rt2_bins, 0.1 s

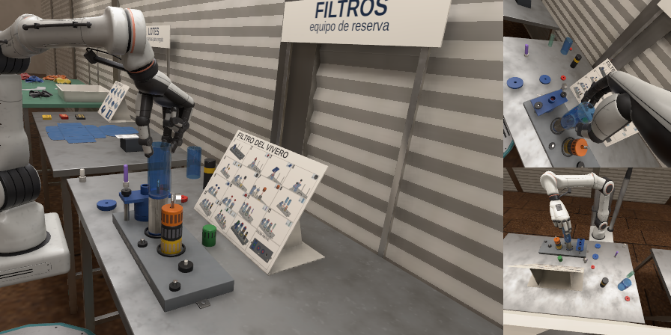R 383 -290 269, -1 -2 -100, 86 51 -1, 50, tips 21 28 176, 34 100 178, 9 101 178, -14 61 79, -31 59 72. Base. Camera 83 -1154 507, 53 79 -29, 84 -53 9

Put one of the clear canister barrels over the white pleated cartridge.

0 128 128 126 128 128 128 188 128 128 128 128 128 128 128 128 128 128 128 128 128 128 128 128 128 128
